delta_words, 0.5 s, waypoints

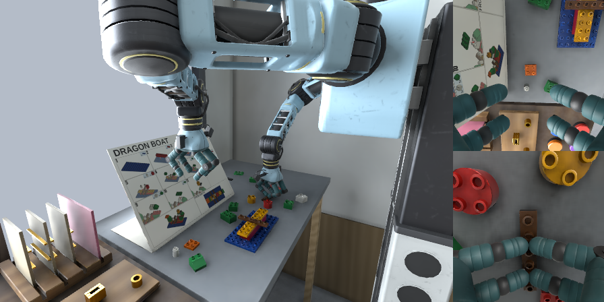R 177 419 842, 6 100 4, -62 1 79, 0, tips 19 -8 108, 19 8 108, -19 8 108, -19 -7 108. L -90 229 578, 0 100 0, 85 0 -52, 38, tips 19 27 112, 19 -27 112, -19 -27 112, -19 27 112. Base. Camera 421, 0 26 97, 100 0 0

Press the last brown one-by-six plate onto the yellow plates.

R down 1 tipaway 0 open 8t500495500i500505500m500505500r500494500 L right 0 close 1t500500500i500499500m500500500r500500500 B500500500
